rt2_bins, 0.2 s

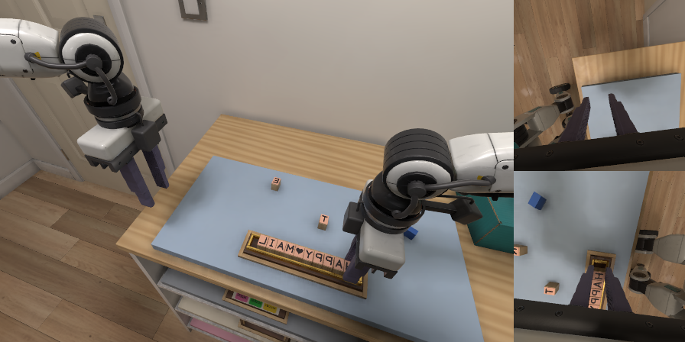R 383 -103 64, 0 0 -100, -100 10 0, 23. L 412 284 140, 0 0 -100, 100 -10 0, 38. Base. Camera 149 19 512, 69 16 -71, 23 -97 0

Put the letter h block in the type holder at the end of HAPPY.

0 128 128 128 128 128 128 179 128 128 128 128 128 128 179 128 128 128
